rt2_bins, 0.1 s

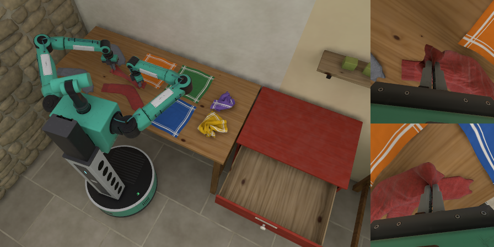R 485 -88 920, -1 0 -100, -66 -76 1, 3. L 566 161 920, 0 0 -100, 22 -98 0, 4. Base. Camera -537 -849 2385, 48 20 -85, 34 -94 -4

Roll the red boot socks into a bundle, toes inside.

0 125 128 121 128 128 128 255 126 128 121 128 128 128 254 128 128 128
